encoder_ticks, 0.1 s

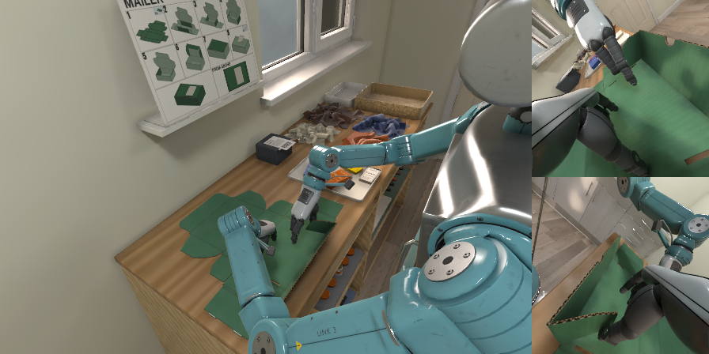R joints 47 31 -56 105 66 -68 -29, 425 -51 48, 3 0 -100, 12 99 0, 47, tips 15 4 125, 15 90 125, 6 43 74. L joints 45 17 -44 82 61 -73 -44, 493 44 13, 1 1 -100, -17 99 1, 68, tips 15 9 124, 15 -106 124, 6 -44 74. Torso joints 304. Base. Camera 130 499 686, 49 -65 -58, -82 -57 -6
2583,2397,1415,3240,2793,1276,1722,47,15,4,125,15,90,125,6,43,74,2559,2239,1551,2983,2736,1223,1553,68,15,9,124,15,-106,124,6,-44,74,304,0,0,2048

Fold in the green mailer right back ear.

2594,2445,1456,3306,2778,1259,1806,48,15,3,125,15,91,126,6,43,74,2545,2240,1555,2964,2746,1240,1527,53,16,-5,126,15,-94,127,6,-44,74,303,0,0,2048
